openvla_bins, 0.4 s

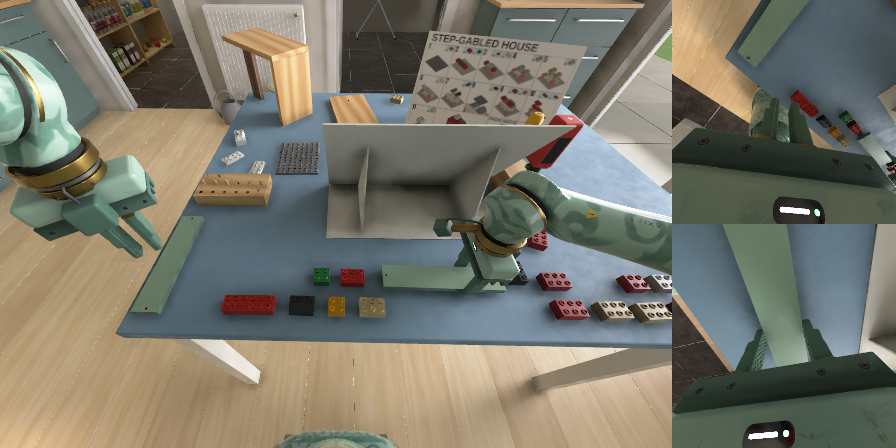R 261 107 509, 1 64 77, 3 -77 64, 49. L -277 29 364, 3 64 77, 86 -40 30, 15. Base. Head 0 50. Camera 481, 0 -64 -77

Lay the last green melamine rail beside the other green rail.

116 100 101 131 88 123 90 159 112 112 130 175 109 176 128 128 128 128 128
